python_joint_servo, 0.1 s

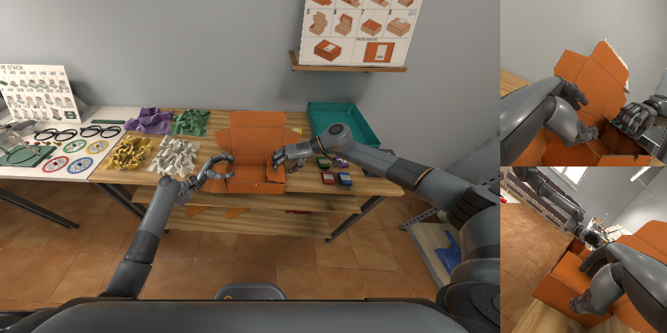R joints 45 62 -61 80 -44 57 90, 540 -132 889, 0 30 -95, 3 95 30, 51, tips 17 13 124, 27 80 125, 6 80 124, -16 82 121. L joints 1 16 -4 96 114 -46 -26, 550 76 887, 7 -99 -13, -91 -1 -42, 44, tips 21 -20 123, 27 -80 125, 6 -81 124, -16 -82 121. Torso joints 647. Base. Head 0 50. Camera 125 0 1398, 64 0 -77, 0 -100 0
right.servo_j([0.781, 1.078, -1.068, 1.399, -0.774, 0.996, 1.573])
right.gripper.move(0.051)
right.move_thumb(0.017, 0.013, 0.124)
right.move_index(0.027, 0.080, 0.125)
right.move_middle(0.006, 0.080, 0.124)
right.move_ring(-0.016, 0.082, 0.121)
left.servo_j([0.011, 0.287, -0.072, 1.671, 1.984, -0.806, -0.450])
left.gripper.move(0.044)
left.move_thumb(0.021, -0.020, 0.123)
left.move_index(0.027, -0.080, 0.125)
left.move_middle(0.006, -0.081, 0.124)
left.move_ring(-0.016, -0.082, 0.121)
torso.move(0.647)
base.move(0.000, 0.000, 0.000)
head.move(0.001, 0.874)

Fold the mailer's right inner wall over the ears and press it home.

right.servo_j([0.889, 1.059, -1.184, 1.392, -0.937, 0.957, 1.714])
right.gripper.move(0.052)
right.move_thumb(0.017, 0.012, 0.123)
right.move_index(0.026, 0.082, 0.125)
right.move_middle(0.006, 0.081, 0.124)
left.servo_j([0.011, 0.275, -0.069, 1.650, 1.991, -0.816, -0.468])
left.gripper.move(0.050)
left.move_thumb(0.016, -0.014, 0.123)
left.move_index(0.026, -0.080, 0.125)
